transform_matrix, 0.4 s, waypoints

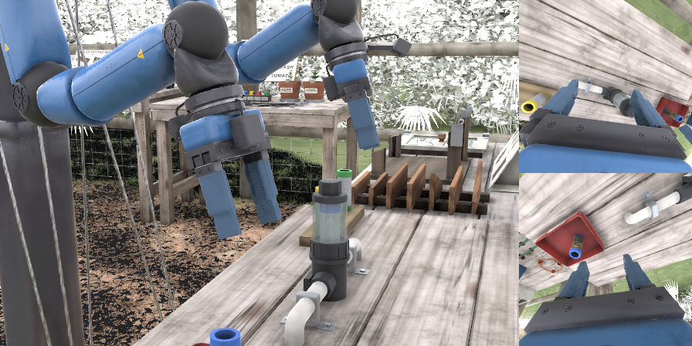R 561 -316 187, 33 -7 -94, 21 98 0, 62. L 587 39 226, 32 -11 -94, 26 -95 20, 94. Base. Camera 913 -959 402, -45 87 -21, 89 46 -1
right matrix: -0.920 0.206 0.335 0.561 0.193 0.979 -0.071 -0.316 -0.342 -0.001 -0.940 0.187; gripper: 0.062
left matrix: 0.911 0.259 0.320 0.587 0.307 -0.945 -0.112 0.039 0.273 0.200 -0.941 0.226; gripper: 0.094
base: 0.000 0.000 0.000

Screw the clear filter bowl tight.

done
